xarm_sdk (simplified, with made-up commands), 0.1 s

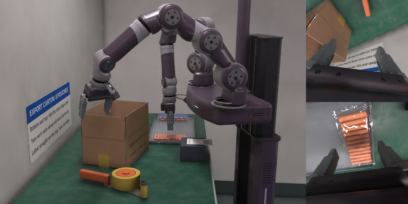R 173 -307 91, -5 1 -100, 26 97 0, 94. L 562 107 284, 18 -38 -91, 90 43 -1, 94. Base. Camera 582 1532 658, -16 -96 -23, -99 17 0
right.set_servo_cartesian([173.4, -306.8, 91.3, -179.8, -3.0, 164.9])
right.set_gripper_position(850)
left.set_servo_cartesian([561.5, 107.5, 283.9, -179.7, 24.6, 115.7])
left.set_gripper_position(850)
base.move(0.0, 0.0, 0.0)

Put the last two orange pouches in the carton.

right.set_servo_cartesian([173.6, -305.8, 78.3, -180.0, -1.4, 165.2])
left.set_servo_cartesian([561.7, 107.4, 283.7, -179.7, 24.6, 115.7])
